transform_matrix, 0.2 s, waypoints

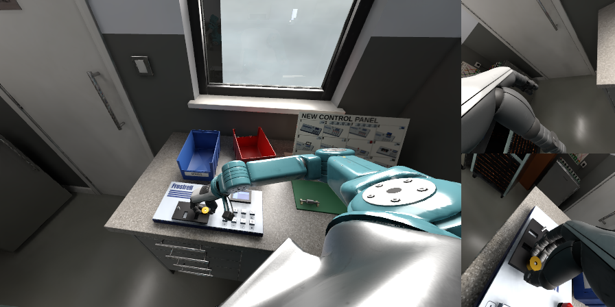R 382 -148 54, 0 -2 -100, 78 62 -1, 25, tips 14 27 124, 24 67 125, 6 66 125. L 419 320 352, 0 0 -100, -100 0 0, 96, tips 15 12 123, 21 -106 124, 4 -106 125. Base. Head -37 41. Camera 104 -51 565, 60 -45 -66, -60 -80 0
right matrix: -0.623 0.782 -0.003 0.382 0.782 0.623 -0.017 -0.148 -0.012 -0.013 -1.000 0.054; gripper: 0.025; thumb: 0.014 0.027 0.124; index: 0.024 0.067 0.125; middle: 0.006 0.066 0.125
left matrix: 0.001 -1.000 0.000 0.419 -1.000 -0.001 0.000 0.320 0.000 0.000 -1.000 0.352; gripper: 0.096; thumb: 0.015 0.012 0.123; index: 0.021 -0.106 0.124; middle: 0.004 -0.106 0.125
base: 0.000 0.000 0.000
head: -0.643 0.719

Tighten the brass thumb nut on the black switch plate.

right matrix: -0.891 0.453 0.000 0.383 0.453 0.891 -0.005 -0.147 -0.003 -0.005 -1.000 0.055; gripper: 0.026; thumb: 0.015 0.026 0.124; index: 0.024 0.066 0.125; middle: 0.006 0.067 0.125
left matrix: 0.001 -1.000 -0.001 0.419 -1.000 -0.001 0.000 0.320 0.000 0.001 -1.000 0.352
